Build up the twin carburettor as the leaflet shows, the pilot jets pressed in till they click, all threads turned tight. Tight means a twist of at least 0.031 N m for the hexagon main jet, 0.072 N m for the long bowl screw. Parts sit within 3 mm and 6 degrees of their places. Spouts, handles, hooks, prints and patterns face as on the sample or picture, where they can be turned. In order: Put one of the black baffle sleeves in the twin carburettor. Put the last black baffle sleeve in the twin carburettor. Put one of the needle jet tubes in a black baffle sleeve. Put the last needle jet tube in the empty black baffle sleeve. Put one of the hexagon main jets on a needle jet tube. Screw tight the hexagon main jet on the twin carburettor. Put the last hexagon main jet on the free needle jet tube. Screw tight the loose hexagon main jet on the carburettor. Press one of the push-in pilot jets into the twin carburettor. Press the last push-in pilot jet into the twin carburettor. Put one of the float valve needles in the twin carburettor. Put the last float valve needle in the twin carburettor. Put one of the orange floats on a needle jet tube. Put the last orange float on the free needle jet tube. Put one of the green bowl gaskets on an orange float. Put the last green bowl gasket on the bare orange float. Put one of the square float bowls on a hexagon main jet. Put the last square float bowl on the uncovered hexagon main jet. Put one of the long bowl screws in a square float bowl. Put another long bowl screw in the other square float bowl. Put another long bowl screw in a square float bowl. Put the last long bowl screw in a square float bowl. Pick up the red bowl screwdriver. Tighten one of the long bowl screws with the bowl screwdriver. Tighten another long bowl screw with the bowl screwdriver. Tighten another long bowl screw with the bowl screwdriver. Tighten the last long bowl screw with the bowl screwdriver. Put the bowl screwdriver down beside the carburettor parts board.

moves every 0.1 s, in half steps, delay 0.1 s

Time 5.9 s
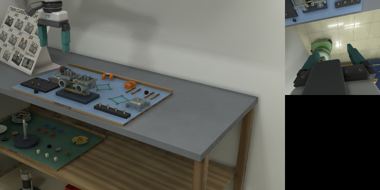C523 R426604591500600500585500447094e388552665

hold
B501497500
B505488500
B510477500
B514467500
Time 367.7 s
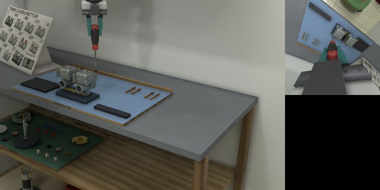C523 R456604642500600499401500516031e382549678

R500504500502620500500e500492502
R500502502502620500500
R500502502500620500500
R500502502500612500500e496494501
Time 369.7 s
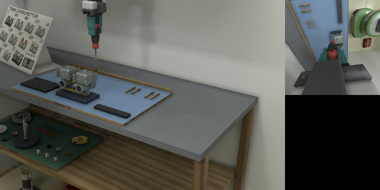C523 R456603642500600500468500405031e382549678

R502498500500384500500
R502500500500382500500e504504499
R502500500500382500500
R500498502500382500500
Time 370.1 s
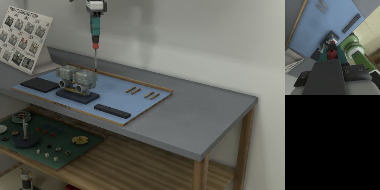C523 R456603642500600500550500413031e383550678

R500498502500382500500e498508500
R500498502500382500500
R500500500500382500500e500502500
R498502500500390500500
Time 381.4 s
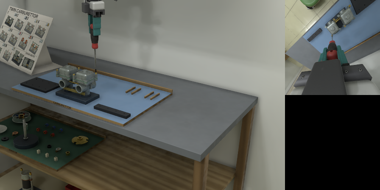C523 R456604642500600500440500580031e382548678

R500500498500400500500e500502500
R498498498502386500500
R498498498502384500500
R500500498500382500500e504506499
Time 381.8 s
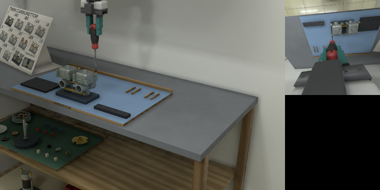C523 R456604642500600500403500526031e382549678

R502500498500382500500
R502498498500382500500
R502498498500382500500e502504500
R500498500500382500500
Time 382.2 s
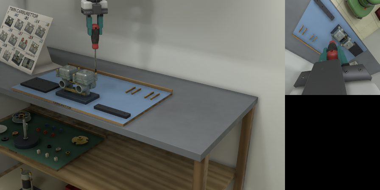C523 R456604641500600500417500444031e382551678

R500500500500384500500
R500500500500384500500e500504500
R502498500500382500500
R502498500500382500500
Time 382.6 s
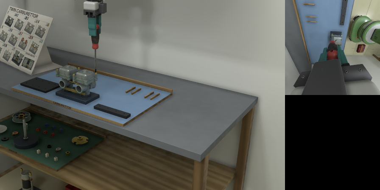C523 R456604642500600500498500400031e383552678

R502500500500382500500e500508500
R500500500500382500500
R500498502500382500500
R500498502500382500500e498506500
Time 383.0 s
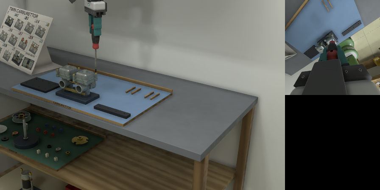C523 R456604642500600500567500426031e383554678

R500500502500382500500
R500500500500382500500
R500500500500390500500
R500504500500430500500
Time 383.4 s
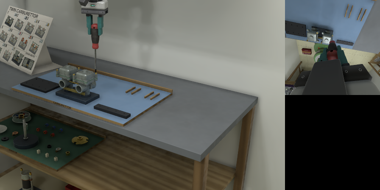C523 R456604642500600500599500511031e383557678

R498510500e496502499
R498508500500496500500
hold
hold
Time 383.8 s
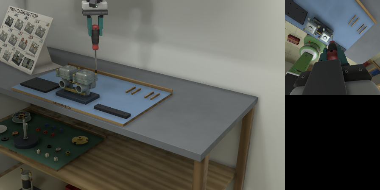C523 R456605642500600500597500523031e382557677

R500504500500548500500
R500504498500596500500
R500504498500616500500e500488502
R500504498502618500500
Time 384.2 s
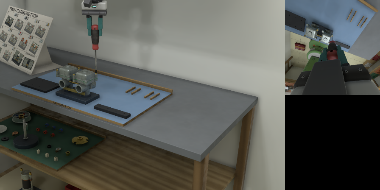C523 R456605642500600500598500480031e382556678

R500504498500620500500
R500504498500620500500e500486502
R500504498500620500500
R498504498502620500500
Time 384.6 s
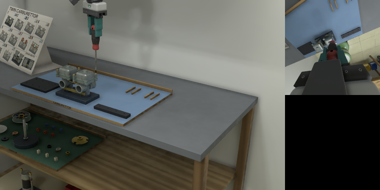C523 R456605642500600500550500413031e382553678

R498504498502620500500
R498504500500620500500e496490501
R498504500500620500500
R498504500500620500500
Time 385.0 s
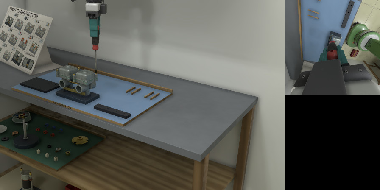C523 R456605642500600500467500406031e382551678

R498504500502620500500e498492502
R498504500500620500500
R498504502500620500500
R498504502500620500500e498492500
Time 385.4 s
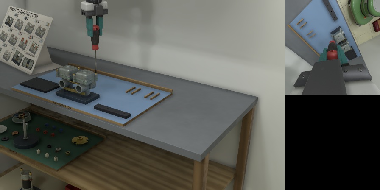C523 R456605642500600500404500473031e382550678

R498504502500620500500
R500504500502620500500
R500504500502620500500e504488501
R500504502500620500500
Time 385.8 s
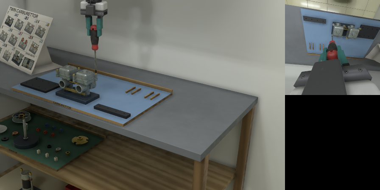C523 R456605642500600500417500555031e382548678

R500504502500620500500
R500502502500612500500
R500498500500574500500e500494500
R500492500500522500500
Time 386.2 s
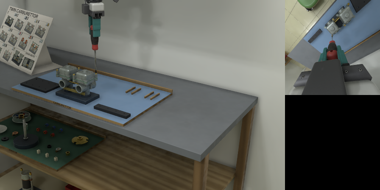C523 R456605642500600500471500596031e382547678

R498490500500460500500
R498496500500410500500e498500500
R500498498500388500500
R500498498500384500500e504500499
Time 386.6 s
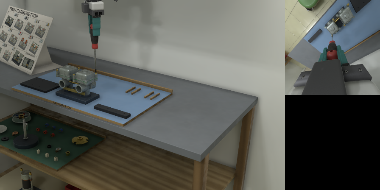C523 R456604642500600500438500578031e381547678

R500498498500382500500
R500500498500382500500
R500500498500382500500e504504499
R500498498500382500500
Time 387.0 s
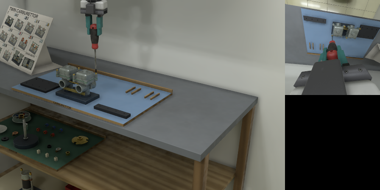C523 R456604642500600500400500505031e382548678

R500498498500382500500e502496500
R502500498500382500500
R502500500500382502500
R502498500500382500500
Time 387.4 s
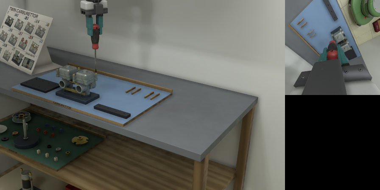C523 R456604641500600500431500427031e382549678

R500498500500384500500e500500500
R500500500500384500500
R500500500500382500500
R502500500500382500500e502504500
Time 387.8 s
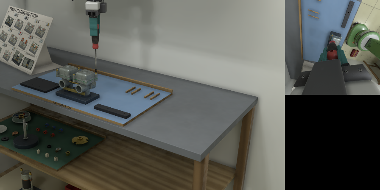C523 R456604642500600500509500400031e382550678

R502498500500382500500
R500498500500382500500
R500498500498382500500e496510499
R500498502500382500500
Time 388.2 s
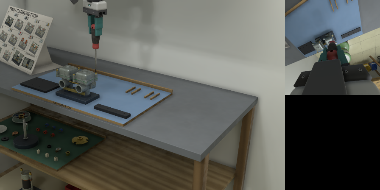C523 R456604642500600500581500442031e382551678

R500500502500382500500
R500502500500390500500e498508500
R498506500500430500500
R498508500500474500500
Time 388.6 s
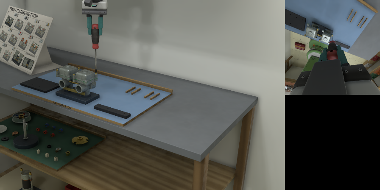C523 R456604642500600500598500521031e382553678

R500508500
R500502500500500500500
hold
hold
R500504500500548500500
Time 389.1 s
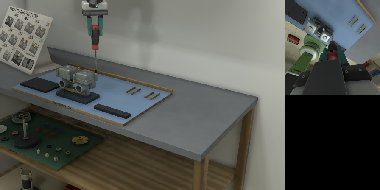C523 R456605642500600500597500523031e382553678

R500504500500596500500e502490500
R500504498500616500500
R500504498500620500500
R500504498500620500500e502492500
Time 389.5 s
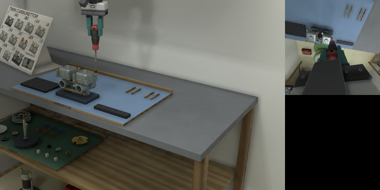C523 R456605642500600500592500460031e382552678

R500504498500620500500
R500504498500620500500
R498504498500620500500e500492500
R498504500500620500500
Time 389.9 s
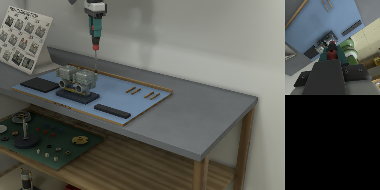C523 R456605642500600500520500402031e382550678

R498504500500620500500
R498504500502620500500e502492500
R498504500502620500500
R498504500502620500500
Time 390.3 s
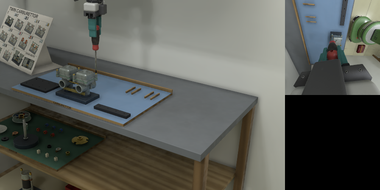C523 R456605641500600500439500421031e382548678

R498504500500622500500e502492498
R498504502500622500500
R498504502500620500500
R498504502502618500500e500496500
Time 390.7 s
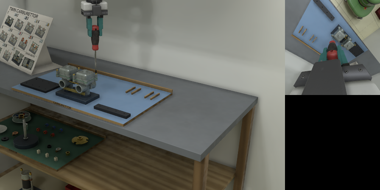C523 R456605642500600500401500485031e382547678

R500504502502620500500
R500504502502620500500e502492500
R500500500500480500500
hold
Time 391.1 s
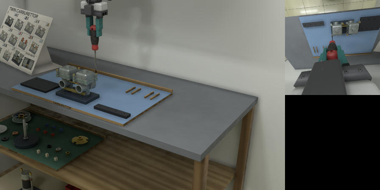C523 R456605642500600500418500557031e382546678

hold
hold
hold
R500502500500538500500
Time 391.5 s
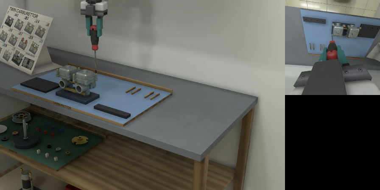C523 R456605642500600500404500528031e381547678

R500502500502568500500
R500504498502554500500e504492501
hold
hold
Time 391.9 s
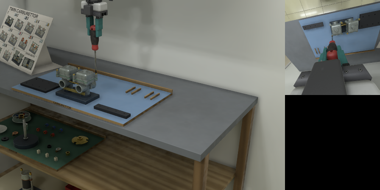C523 R456605642500600500418500557031e382546678

hold
R500500500500498500500
R500496500500494500500
R500492500500494500500
R498488500500496500500
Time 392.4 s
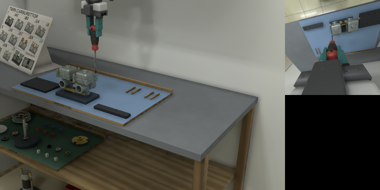C523 R456604642500600500416500555031e382546678

R498486502500488500500
R495484503500472500500e494510499
R491484504500442500500
R488486508500416500500e486520497
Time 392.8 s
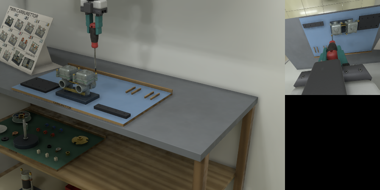C523 R455602642500600500409500542031e380547678

R486488509500402500500e482520496
R486492509500396500500e482510496
R484494509500392500500e483520494
R485496511500392500500e483522494
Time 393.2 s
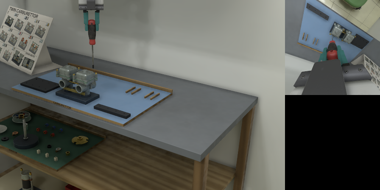C523 R452600644500600500408500462031e376550677

R485496511500392500500e480508496
R485496511500394500500
R484496509500394500500
R483496511500392500500
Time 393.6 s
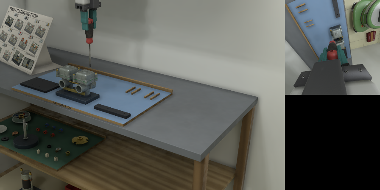C523 R449599646500600500452500412031e372552676

R485498511500392502500e482500496
R486498509500394502500
R486496509500394500500
R486496509500392500500
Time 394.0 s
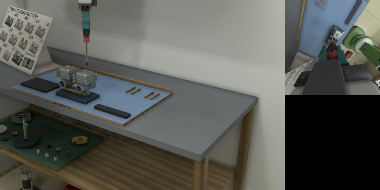C523 R446599649500600500528500404031e368553675

R483498511500392500500e479500493
R483498511500392500500
R484496509500392500500
R486496509500394500500
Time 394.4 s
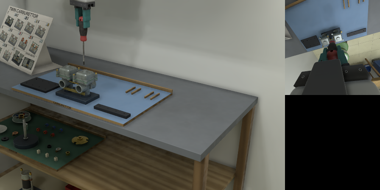C523 R442598651500600500588500452031e364554674

R485496511500394500500e479500493
R485498511500392500500
R486500509500392500500
R486502509500396500500
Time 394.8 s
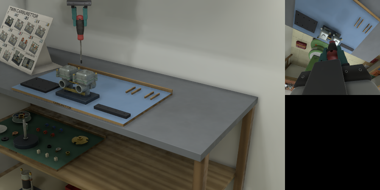C523 R439598653500600500596500528031e360555672

R486504509502406500500e481490494
R488506508500420500500e481486494
R493508503500448500500e491494496
R498510502500476500500e492502498
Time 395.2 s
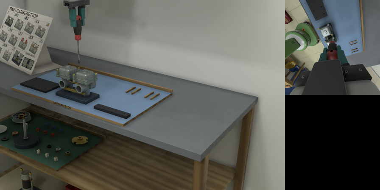C523 R437599655500600500561500579031e357554671

Re498502500
R498500500500498500500
hold
hold
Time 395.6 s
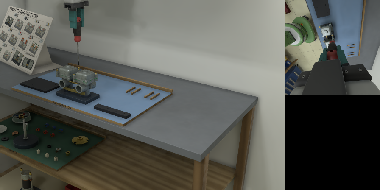C523 R436600655500600500556500583031e356554671

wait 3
R500504498
R500510498
R500512500
R500510500
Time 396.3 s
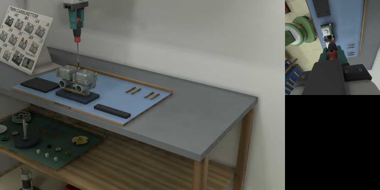C523 R436602655500600500556500583031e356556671

R500508500
R500508500
R500508500
R500506498
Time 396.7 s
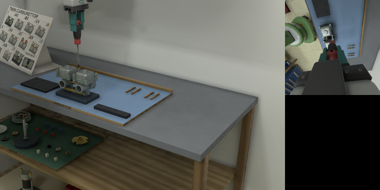C523 R436604655500600500556500583031e356557670

hold
hold
R500502500500548500500
R502504500500596500500e498488502
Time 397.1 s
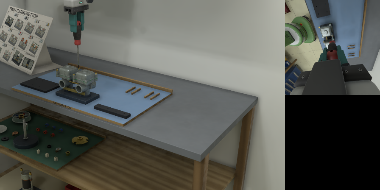C523 R436604655500600500558500581031e356557670

R502504498500618500500
R502504498500620500500
R502504498500622500500
R500504498500616500500
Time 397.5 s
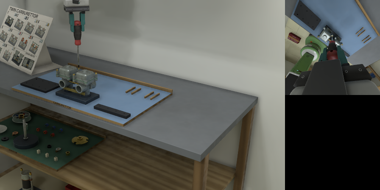C523 R437604655500600500600500500031e356554671

R500504498500588500500
R500504498500560500500
R500504498500544500500
R500504498500540500500
